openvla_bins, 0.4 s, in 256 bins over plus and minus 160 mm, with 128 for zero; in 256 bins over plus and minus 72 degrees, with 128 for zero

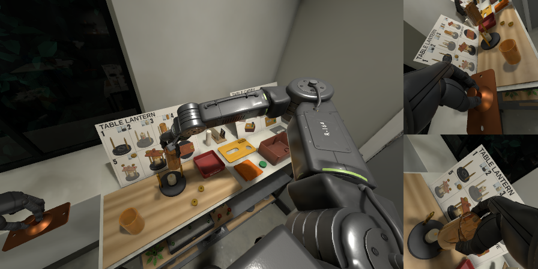R -113 64 506, 0 76 64, -80 -39 46, 51, tips 13 8 104, 18 72 105, 4 71 105, -11 66 102, -23 67 91. L -436 218 344, 0 77 64, -52 55 -65, 10, tips 13 -27 105, 21 -49 106, 5 -50 105, -9 -36 47, -18 -35 43. Base. Camera 591, 0 -77 -64

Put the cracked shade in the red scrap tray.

197 105 166 128 110 113 114 128 128 128 128 128 128 128 128 128 128 128 128 128 128 128 129 128 128 128 128 128 0 128 128 128 128 128 128 128 128 128 128 128 128 128 128 128 128 128 128
